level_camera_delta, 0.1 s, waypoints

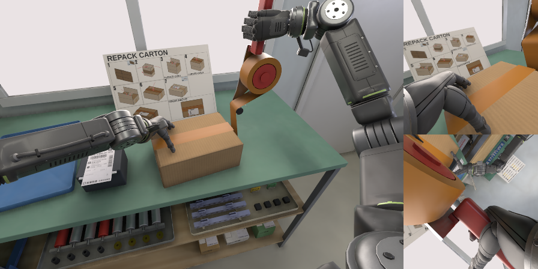R 112 135 583, -58 10 81, -80 8 -59, 18, tips -14 -5 98, 16 25 74, 5 26 67, -7 23 66, -16 25 65. L -94 408 449, 48 86 17, 15 11 -98, 81, tips 14 11 102, 18 -88 105, 4 -90 106, -11 -90 102, -24 -88 86. Base. Head -26 41. Camera 1345, 0 66 75, 100 0 0

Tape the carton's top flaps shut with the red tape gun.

R461499486499500499499t500502500i500500500m499499495r500499494l502499494 L500508499497499499500t498496501i500498500m500500500r494511502l500500500 B500500500 E500501
